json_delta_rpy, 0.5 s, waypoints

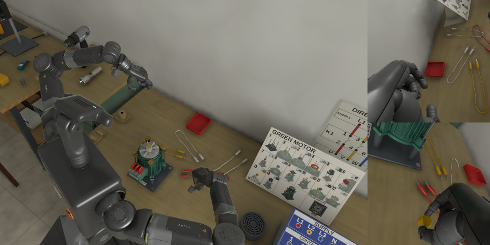R 428 -174 57, 0 0 -100, 26 96 0, 9, tips 15 30 124, 15 63 125, 7 44 65, -10 41 57, -21 40 52. L 421 252 351, -1 0 -100, -82 57 0, 18, tips 17 -24 106, 17 -70 108, 6 -44 74, -10 -40 66, -21 -39 60. Base. Camera -84 -583 1225, 46 48 -75, 76 -65 5

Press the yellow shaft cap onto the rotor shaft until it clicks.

{"right": {"position": {"x": -14.7, "y": 30.1, "z": 116.2}, "rotation": {"roll": 0.1, "pitch": 0.3, "yaw": -0.1}, "grip": 0.00, "thumb": {"thumb_x": 0.8, "thumb_y": 8.2, "thumb_z": -2.0}, "index": {"index_x": 0.8, "index_y": -7.2, "index_z": -2.1}, "middle": {"middle_x": 0.0, "middle_y": 1.0, "middle_z": -2.0}, "ring": {"ring_x": -0.6, "ring_y": 2.7, "ring_z": -1.7}, "little": {"little_x": 0.0, "little_y": 1.0, "little_z": -1.0}}, "left": {"position": {"x": -0.4, "y": 0.0, "z": 0.3}, "thumb": {"thumb_x": -0.3, "thumb_y": 0.0, "thumb_z": 0.5}, "index": {"index_x": -0.2, "index_y": -0.1, "index_z": 0.3}, "middle": {"middle_x": 0.0, "middle_y": 0.0, "middle_z": 0.1}, "ring": {"ring_x": -0.1, "ring_y": -0.2, "ring_z": 0.1}, "little": {"little_x": 0.1, "little_y": -0.2, "little_z": -0.6}}, "base": {"forward": -0.2, "left": 0.0, "turn_left": 0.0}}
